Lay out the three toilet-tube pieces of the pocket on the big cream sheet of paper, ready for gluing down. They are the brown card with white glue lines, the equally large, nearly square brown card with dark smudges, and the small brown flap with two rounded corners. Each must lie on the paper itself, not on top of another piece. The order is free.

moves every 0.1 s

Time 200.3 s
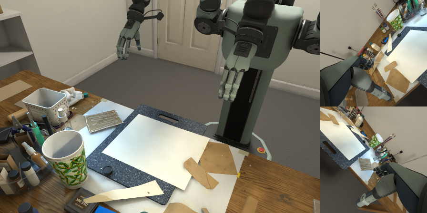C537 R477592451500600500451500413081t513490603i518589604m503590605r489590602e541510469 L548582374500600501550499587080t513510603i518411604m503411605r489410602e626517408

R501499500 L501499501
R500502498500499500500t500503501i500497501m500496500r500496500 L502504501t500497501i500503501m500504500r500504500
R497508493500498500500t500505501i500495501m500495500r500495500 L502512501t500496501i500505501m500505500r500505500
R492517485501496500500t500503501i500497501m500499500 L502527501500499500500t500499500i500502501m500501500r500505500
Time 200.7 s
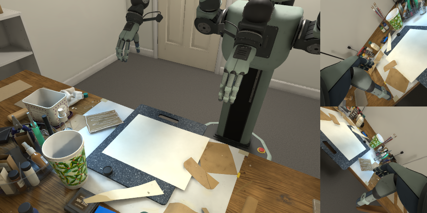C537 R476594449500600500453500412080t513493604i518585605m503586605r490586602e540510468 L549585374500600501549499587080t513507604i518415605m503414605r490414602e626518407

R487526477501493500500t500511502i500494501m500496500 L502541502501498499500t500489502i500506501m500504500r500502500
R483534471501491500500t500501500i500499500m500498500 L502552503501497499500t500498500i500501500m500502500
R482538469501491500500m500498500 L503556503501497500500m500502500
R482538468501490500500 L503556504501498500500
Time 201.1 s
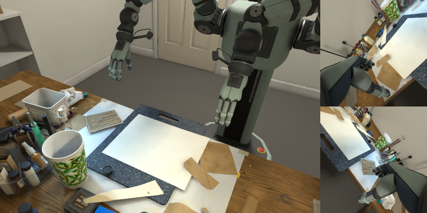C537 R469609437501600502464502407075t513496605i518583606m503584605r489585602e528519462 L549607375501600503546497589075t513504605i518417606m503416605r490415602e621525402

R482537467501490500500 L504555504501498500500e483528484
R483537469501491500500 L504551504501497500500
R484535471501491500500 L504544503501497500500
R486530475501492501500 L503532503501498500500
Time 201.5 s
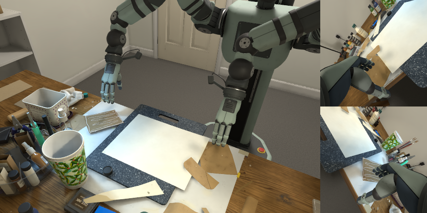C537 R461624424502600504477504403077t513495604i518584605m503584605r489585602e515532457 L551628377502600504543495590076t513505604i518416605m503416605r490415602e614535397

R489525479501494501500 L503520503
R492518484500496500500 L502510502500499500500
R495511490500497500500
R498506496500498501500
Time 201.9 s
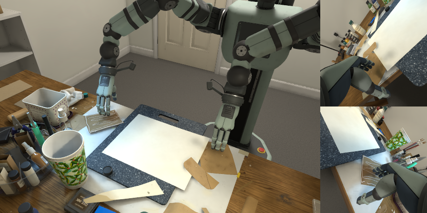C537 R458631418501600505483505402077t513495604i518584605m503584605r489585602e509541456 L551632377502600504542495591076t513505604i518416605m503416605r490415602e612538396

hold
hold
hold
R501499500
hold
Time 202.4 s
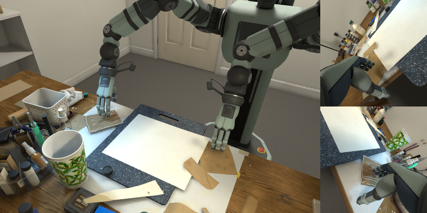C537 R458632417500600505483505402077t513495604i518584605m503584605r489585602e509542456 L551632377502600504542495591076t513505604i518416605m503416605r490415602e612538396

hold
L502499501
hold
hold
hold
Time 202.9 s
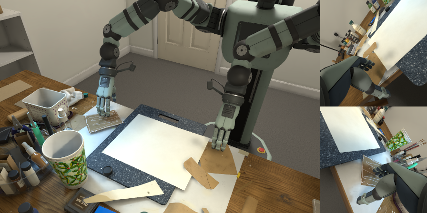C537 R458632417501600505483505402077t513495604i518584605m503584605r489585602e509542456 L551631377502600504542495591076t513505604i518416605m503416605r490415602e612538396

R502500500 L501503499
R503503500500500499500 L501508498
R504506500 L501512498
R504506500 L500513498
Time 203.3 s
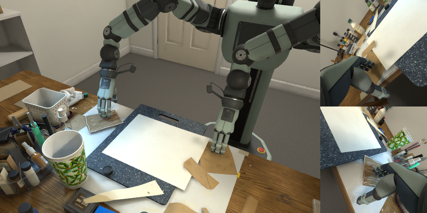C537 R459634417502600505483505402077t513495604i518584605m503584605r489585602e508543455 L551635376502600504542495591076t513505604i518416605m503416605r490415602e612540395

R504504500 L500510499501500500500
R503502500 L501506500
L502504501
R500501499 L502502501m500498501
